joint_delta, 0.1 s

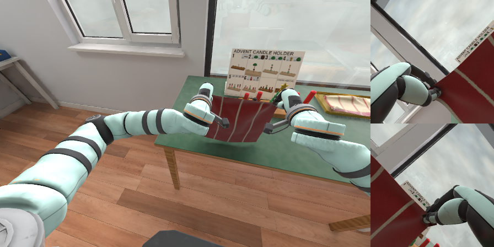R joints 50 51 -35 121 25 -82 86, 598 -173 282, 68 3 -73, 73 3 68, 0, tips 12 36 105, 18 41 105, 4 43 106. L joints 70 39 -57 115 30 -109 112, 588 62 281, 68 3 -73, -73 -3 -68, 0, tips 17 -39 102, 19 -47 106, 4 -38 101. Torso joints 223. Base. Head 15 38. Camera 155 22 588, 66 21 -72, 26 -97 -4

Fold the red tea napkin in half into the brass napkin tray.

R533523522492578492479500t504531485i497482491m500489494 L528480532485557466481501t499482491i496520490m500501500 B500500500 E501500
